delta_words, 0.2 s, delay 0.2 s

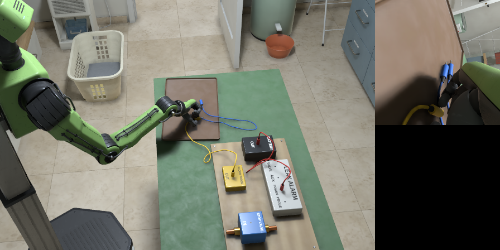R 3 1326 1312, 60 79 -10, 16 0 99, 13, tips 17 27 106, 17 67 108, 6 43 74, -10 41 66. Base. Camera 1336, -2 72 70, 100 3 0

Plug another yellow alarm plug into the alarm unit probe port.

R down 8 near 3 tipaway 0 open 1t500499500i500500500m500500500r500500499 B500500500
